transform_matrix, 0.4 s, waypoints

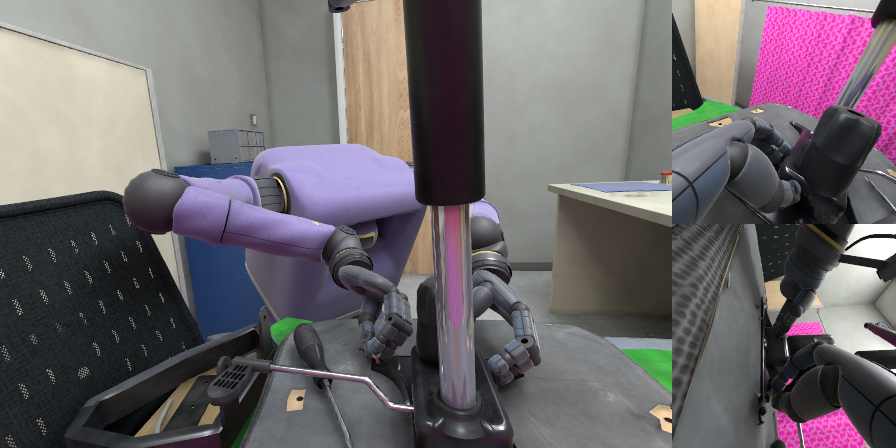R 651 -311 759, 47 -64 -61, 88 25 41, 0, tips 17 35 105, 26 50 106, 7 50 106. L 745 -245 768, 0 -83 -56, -100 0 0, 35, tips 16 -22 105, 26 -73 106, 7 -73 106. Camera 951 -565 1001, -81 55 -21, 58 82 -6
right matrix: 0.105 0.878 0.467 0.651 0.730 0.251 -0.636 -0.311 -0.675 0.408 -0.614 0.759; gripper: 0.000; thumb: 0.017 0.035 0.105; index: 0.026 0.050 0.106; middle: 0.007 0.050 0.106
left matrix: 0.005 -1.000 -0.002 0.745 -0.564 -0.001 -0.825 -0.245 0.825 0.005 -0.564 0.768; gripper: 0.035; thumb: 0.016 -0.022 0.105; index: 0.026 -0.073 0.106; middle: 0.007 -0.073 0.106

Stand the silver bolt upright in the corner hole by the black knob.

right matrix: 0.106 0.878 0.468 0.650 0.731 0.250 -0.635 -0.310 -0.674 0.409 -0.615 0.756
left matrix: 0.007 -1.000 0.002 0.744 -0.568 -0.006 -0.823 -0.246 0.823 0.004 -0.568 0.767; gripper: 0.021; thumb: 0.018 -0.028 0.104; index: 0.026 -0.070 0.106; middle: 0.007 -0.072 0.106
